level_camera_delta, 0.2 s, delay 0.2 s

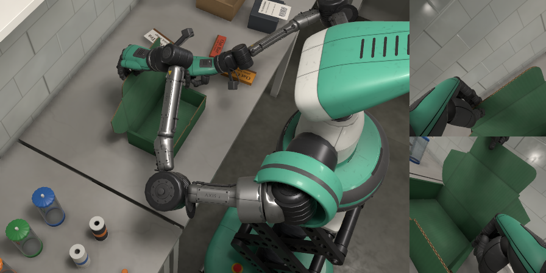R 20 1232 940, -34 94 1, -94 -34 4, 0, tips 21 44 81, 17 47 124, 6 44 75, -10 40 66, -22 39 60. L -137 1036 837, -22 97 11, 86 24 -46, 0, tips 15 -39 124, 21 -50 126, 3 -51 124, -12 -51 122, -28 -52 110. Base. Camera 1321, 5 85 52, 100 -6 0

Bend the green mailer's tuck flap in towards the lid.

R500507501500500499500t500501501i500502500m500500500r500500501l500500501 L510518494516498532500t505463480i497522489m501507496r501504498l502504498 B500500500
